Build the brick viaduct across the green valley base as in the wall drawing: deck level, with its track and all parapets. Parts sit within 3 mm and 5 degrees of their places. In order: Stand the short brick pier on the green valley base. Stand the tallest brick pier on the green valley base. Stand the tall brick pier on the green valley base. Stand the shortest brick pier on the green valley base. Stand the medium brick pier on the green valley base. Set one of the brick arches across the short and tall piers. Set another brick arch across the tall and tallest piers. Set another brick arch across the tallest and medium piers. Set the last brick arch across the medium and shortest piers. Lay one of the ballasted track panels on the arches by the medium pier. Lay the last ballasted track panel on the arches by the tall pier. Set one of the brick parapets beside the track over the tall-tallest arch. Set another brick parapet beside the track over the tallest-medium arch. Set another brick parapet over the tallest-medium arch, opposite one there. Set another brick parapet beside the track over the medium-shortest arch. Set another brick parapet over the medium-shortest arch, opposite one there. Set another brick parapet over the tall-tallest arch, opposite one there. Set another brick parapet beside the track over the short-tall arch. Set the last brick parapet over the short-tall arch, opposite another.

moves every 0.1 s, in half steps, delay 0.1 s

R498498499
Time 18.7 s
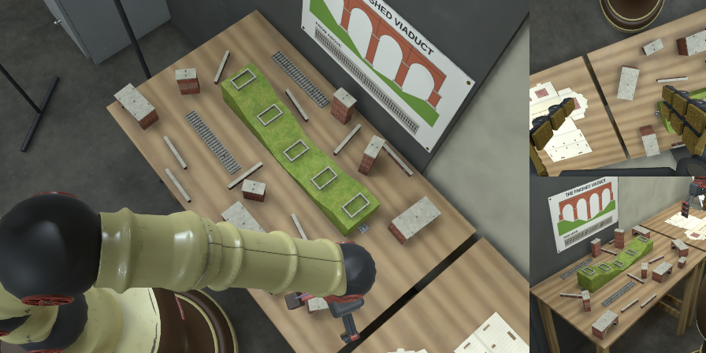C568 R524755290500600500464500593132e440623282

B501503505
B503510519
B506519537
B508527551
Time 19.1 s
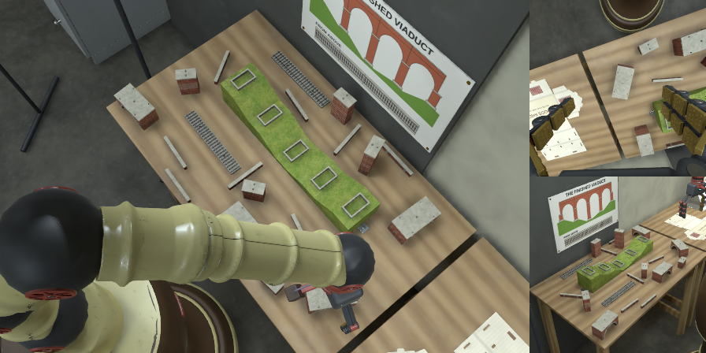C568 R523755297500600501460499592132e440623285

B509532560
B510533564
B509532560
B508527550
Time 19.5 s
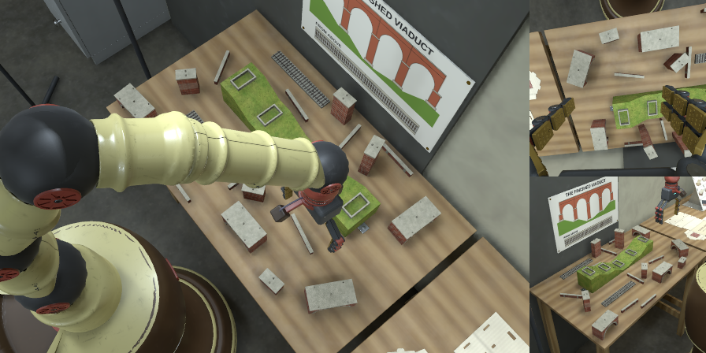C568 R516755336500600500444500583132e436623307

B506519536
B503509518
hold
hold
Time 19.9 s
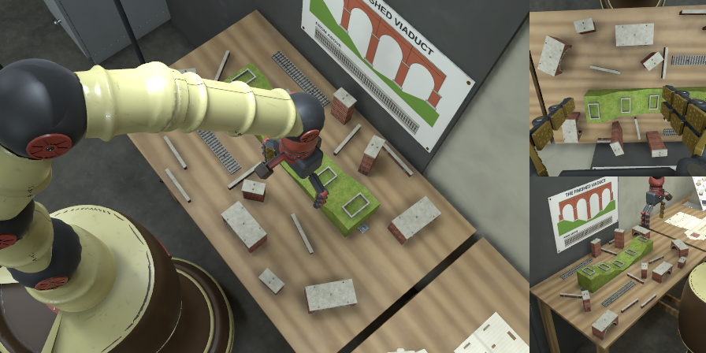C568 R509755353501600500437501578132e432623320

hold
R496496504
hold
hold
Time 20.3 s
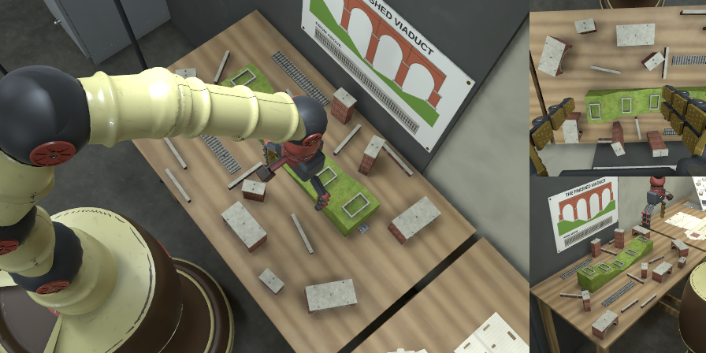C568 R509755352500600500437500578132e432623320

hold
hold
R491506502500506500460
R485518508500514500460
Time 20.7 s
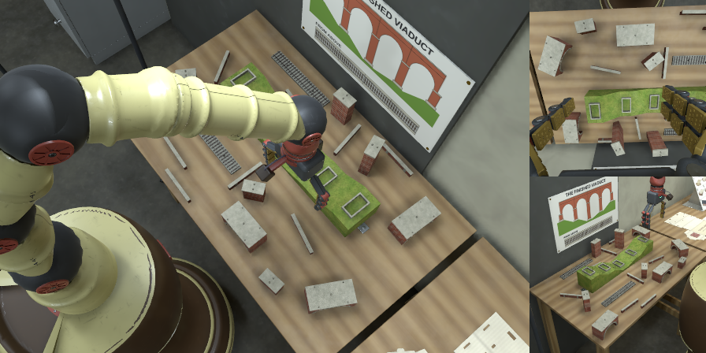C568 R509755352500600500438500578132e432623320

R475530514500522500460
R471538518500528500500
R465546521500532500500
R464550522501534499460
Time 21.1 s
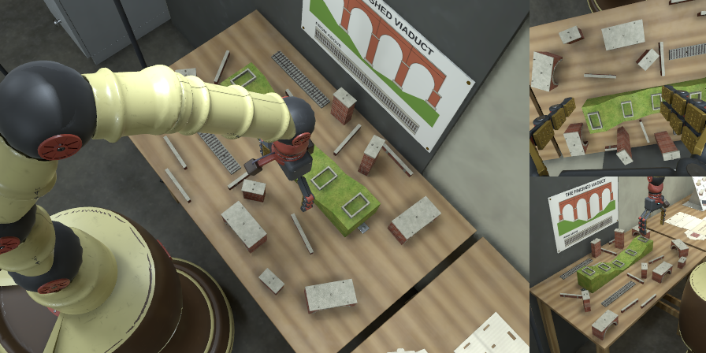C568 R504763356500600500453500588128e433625322

R462550521501536499460
R462548521503536500460
R464548522503534500460
R464548522500534500460
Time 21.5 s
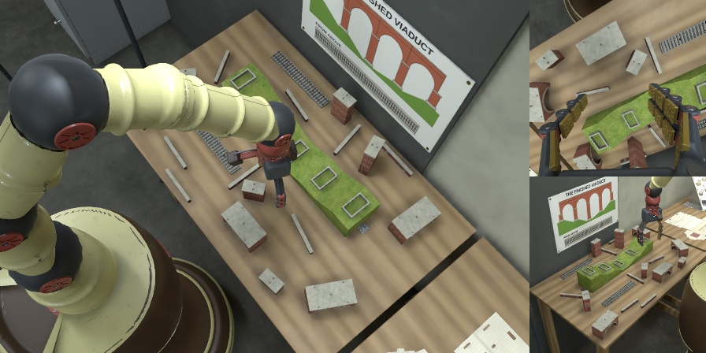C568 R496775361500600500479500598095e434627326

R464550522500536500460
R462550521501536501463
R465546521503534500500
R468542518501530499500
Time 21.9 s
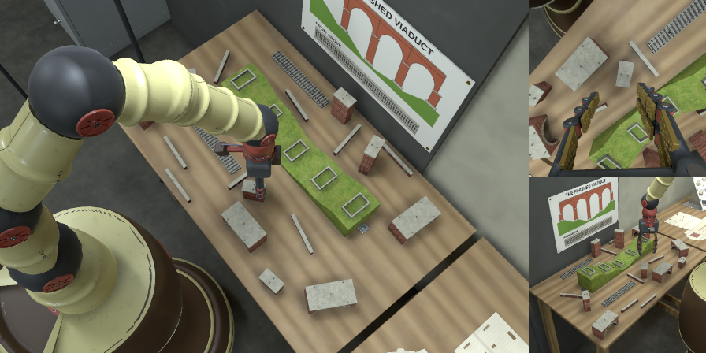C568 R489786366500600500506500600058e437632332

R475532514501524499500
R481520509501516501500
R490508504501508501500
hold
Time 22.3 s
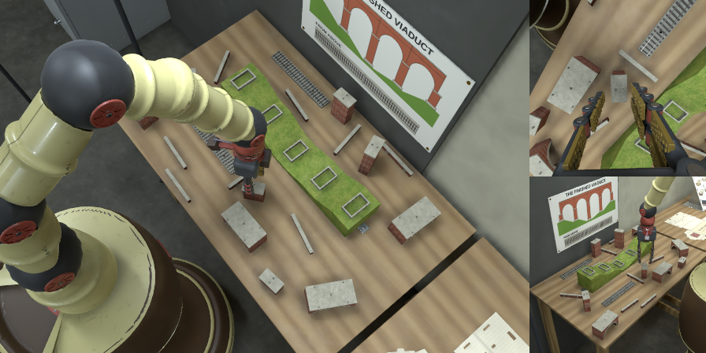C568 R484793370500600500522500598044e439635337

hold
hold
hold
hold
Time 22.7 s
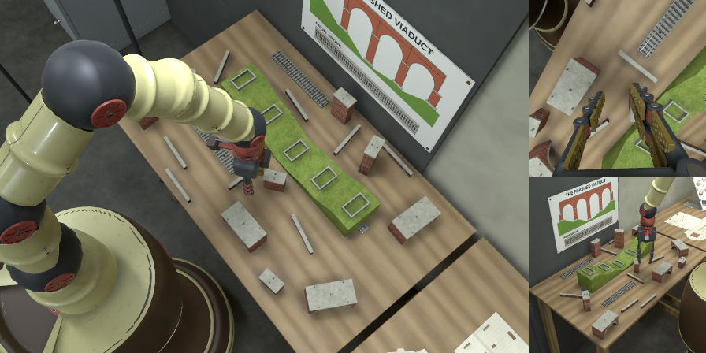C568 R484793370500600500522500597044e439635337

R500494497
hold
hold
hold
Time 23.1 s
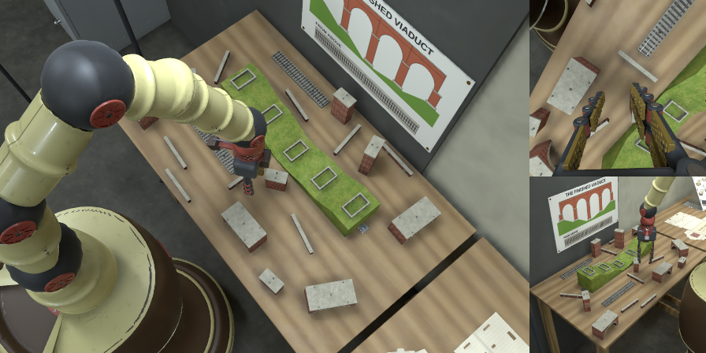C568 R484793370500600500522500597044e439635337

R515498505500502500500
R533498513500506500500
R550498522500508500500
R560498527501510499500
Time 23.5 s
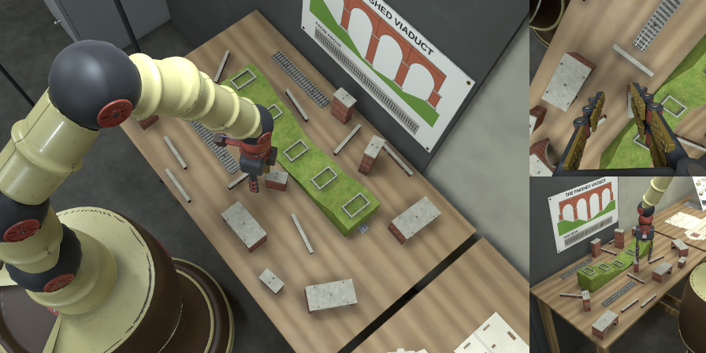C568 R489793372500600500525500597044e441636338

R553498525500510497500
R537498517499506499500
R519496509
R506496500501502499500
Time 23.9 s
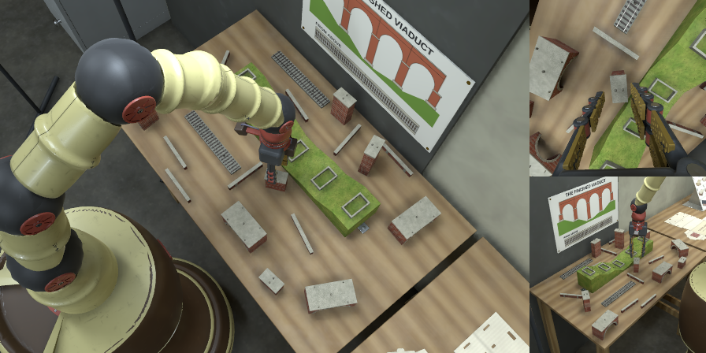C568 R499793377500600499531501595044e447640341

R500496497
hold
hold
hold
R496502498500494500500
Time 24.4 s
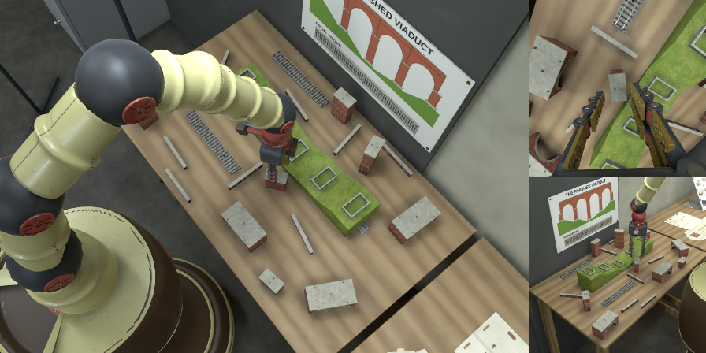C568 R499793377501600500531500595044e447640341

R494508497500488500500
R496522498
R499534499
R499540499
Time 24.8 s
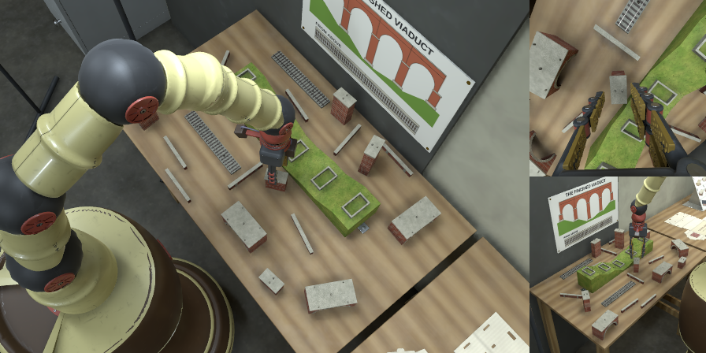C568 R499796377501600500526500597044e448642342

R499536499
R499526499
R497514497
hold
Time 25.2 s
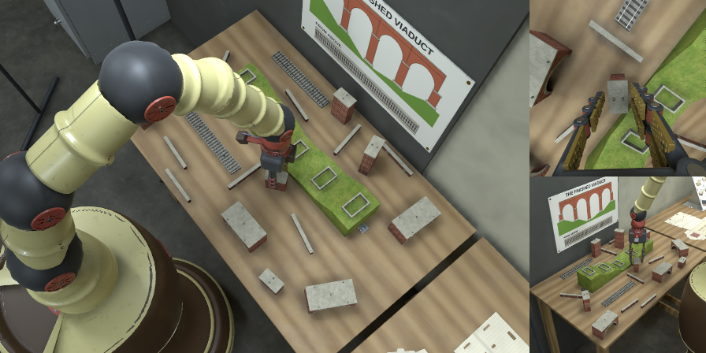C568 R499804377500600500526500596044e452647345

R500498497
hold
R500498497500498500478
R499496499
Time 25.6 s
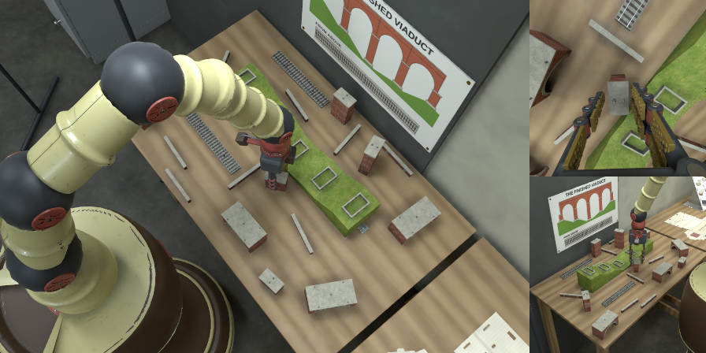C568 R499805377501600500526500596044e452647345

R499496499
hold
hold
hold
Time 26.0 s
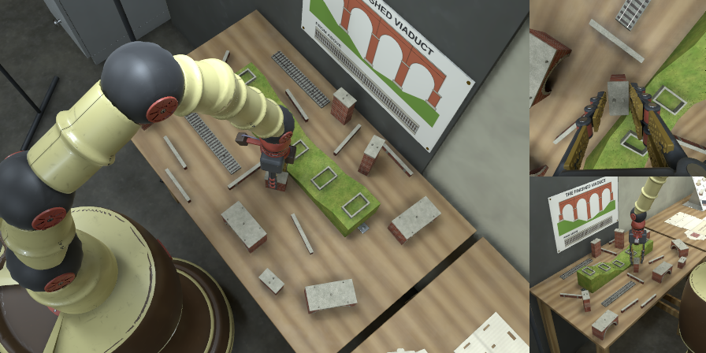C568 R499805377501600500525500597035e452647345

hold
hold
hold
hold
